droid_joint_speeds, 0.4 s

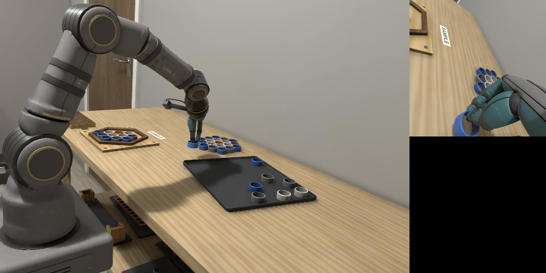R joints -4 17 4 102 37 34 -60, 527 135 63, 1 3 -100, 76 65 3, 0, tips 12 34 104, 18 43 105, 3 43 105. Torso joints 445. Base. Camera -71 -665 374, 60 75 -28, 79 -60 10

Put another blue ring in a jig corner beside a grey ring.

[-0.32, 0.19, 0.17, -0.23, -0.01, 0.14, -0.19, 1.00, 0.000, 0.000, 0.000, 0.000, 0.000, 0.000, 0.000, 0.000, 0.000, -0.002, 0.000, 0.000, 0.000]
